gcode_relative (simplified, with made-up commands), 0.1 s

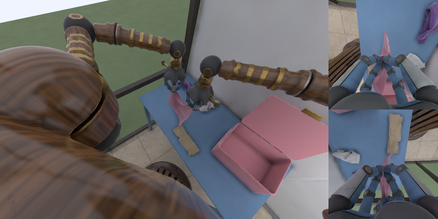R 517 118 1095, 0 0 -100, -37 93 0, 3, tips 0 -10 181, 13 3 179, 1 13 180, -12 -2 181. L 580 309 1069, 1 0 -100, 86 50 0, 11, tips 0 11 179, 12 -5 179, -1 -20 175, -15 -2 179. Base. Head 35 58. Camera 93 44 1683, 43 30 -85, 57 -82 0

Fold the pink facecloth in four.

T1 G91 G1 X0.3 Y-0.5 Z0.2 A0.0 B0.0 C0.0 S0.0
T2 G91 G1 X0.4 Y-0.5 Z-0.1 A0.0 B0.0 C0.0 S0.6
